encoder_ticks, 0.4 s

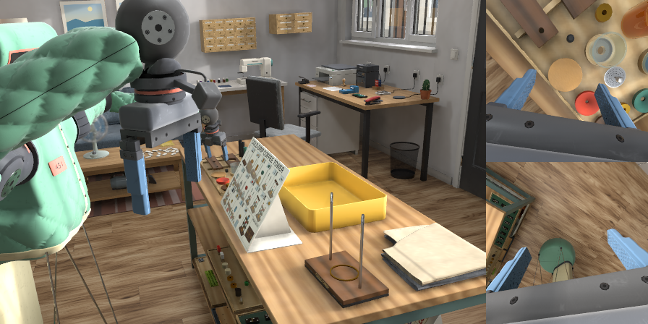R joints 148 81 -120 100 -76 115 -134, 587 -652 520, 0 0 -100, -43 -90 0, 110. L joints 103 101 -112 111 -108 77 -110, 526 760 109, 12 18 -98, 84 -54 0, 85. Torso joints 649. Base. Camera 707 -1216 742, -3 95 -32, 100 2 -5
3734,2967,680,3186,1180,3360,519,110,3217,3198,771,3313,821,2926,800,85,649,0,0,2048

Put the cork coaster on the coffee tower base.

3734,2966,680,3185,1180,3361,519,110,3211,3194,756,3309,815,2906,806,85,648,0,0,2048
